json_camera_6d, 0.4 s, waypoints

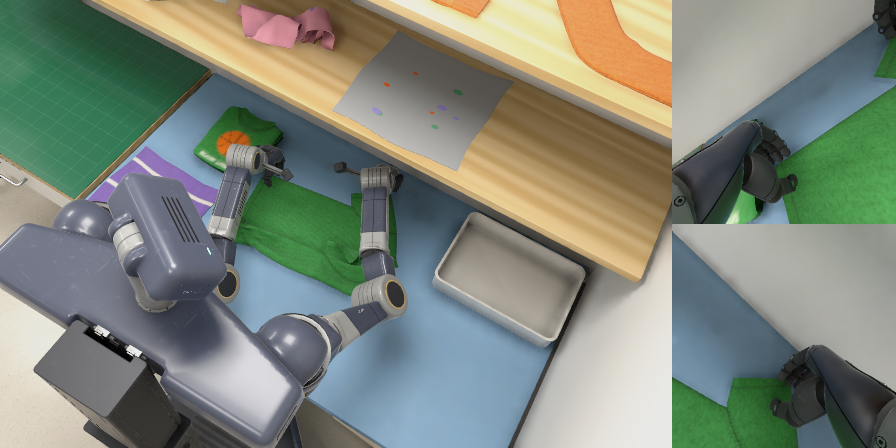R 112 -85 1679, -6 52 85, 39 -77 50, 27, tips 15 26 124, 21 68 125, 4 68 126, -13 68 122, -27 70 110. L -172 -128 1687, -6 52 85, -39 77 -50, 27, tips 15 -26 124, 21 -68 125, 4 -68 126, -13 -68 122, -28 -70 110. Base. Camera 2224, 6 -51 -86
{"right": {"position": [0.112, -0.085, 1.679], "rotation": [-0.918, -0.364, 0.158, 0.392, -0.771, 0.502], "gripper": 0.027, "thumb": [0.015, 0.026, 0.124], "index": [0.021, 0.068, 0.125], "middle": [0.004, 0.068, 0.126], "ring": [-0.013, 0.068, 0.122], "little": [-0.027, 0.070, 0.110]}, "left": {"position": [-0.172, -0.128, 1.687], "rotation": [0.917, 0.366, -0.157, -0.394, 0.772, -0.499], "gripper": 0.027, "thumb": [0.015, -0.026, 0.124], "index": [0.021, -0.068, 0.125], "middle": [0.004, -0.068, 0.126], "ring": [-0.013, -0.068, 0.122], "little": [-0.028, -0.070, 0.110]}, "base": [0.000, 0.000, 0.000]}

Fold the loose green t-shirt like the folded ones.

{"right": {"position": [0.113, -0.076, 1.699], "rotation": [-0.918, -0.362, 0.160, 0.392, -0.776, 0.494], "gripper": 0.027, "thumb": [0.015, 0.026, 0.124], "index": [0.021, 0.069, 0.125], "middle": [0.004, 0.068, 0.126], "ring": [-0.012, 0.068, 0.122], "little": [-0.027, 0.070, 0.110]}, "left": {"position": [-0.172, -0.120, 1.705], "rotation": [0.917, 0.365, -0.159, -0.394, 0.776, -0.492], "gripper": 0.027, "thumb": [0.015, -0.025, 0.124], "index": [0.021, -0.069, 0.125], "middle": [0.004, -0.068, 0.126], "ring": [-0.013, -0.069, 0.122], "little": [-0.028, -0.070, 0.110]}, "base": [0.000, 0.000, 0.000]}
